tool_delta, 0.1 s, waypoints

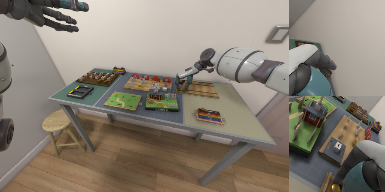R 268 428 637, 0 100 -1, -97 0 26, 7, tips 21 38 154, 23 77 155, 9 54 92. L -227 8 443, 72 21 66, 69 -33 -64, 119, tips 21 14 152, 30 -130 154, 6 -130 154. Base. Camera 454, 0 62 79, 100 0 0

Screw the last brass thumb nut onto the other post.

R500500500500500500493t501504499i501495499m500500498 L500500500 B500500500
